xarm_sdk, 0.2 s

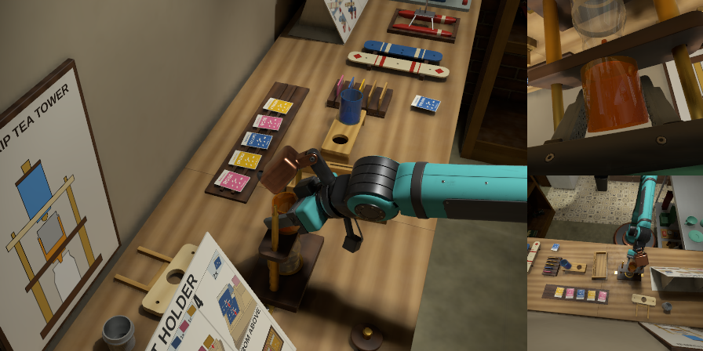R 535 375 159, 65 40 -65, -53 85 0, 55. Base. Camera -120 723 918, 67 -32 -67, -43 -90 0
arm.set_servo_cartesian([534.7, 374.7, 158.6, -179.7, 49.6, -147.8])
arm.set_gripper_position(426)
base.move(0.0, 0.0, 0.0)

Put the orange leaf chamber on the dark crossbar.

arm.set_servo_cartesian([535.0, 374.5, 157.6, -179.7, 49.6, -147.8])
arm.set_gripper_position(526)
base.move(0.0, 0.1, 0.0)
